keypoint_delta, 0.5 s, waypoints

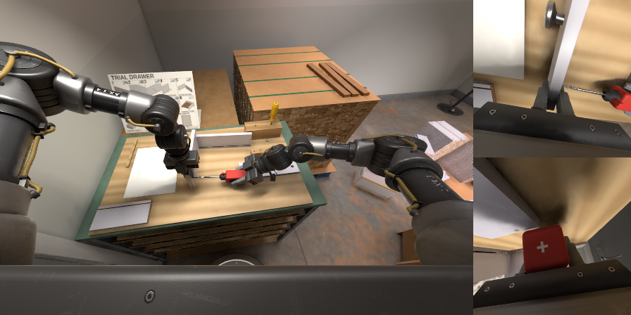R -8 577 342, -77 64 -3, 5 1 -100, 42. L -190 539 334, 0 100 -1, 100 0 6, 16. Base. Head 0 52. Camera 1514, 0 79 61, 100 0 0

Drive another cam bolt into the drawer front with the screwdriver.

R487499499500500489498499509 L508500500496499501526501503 B500500500
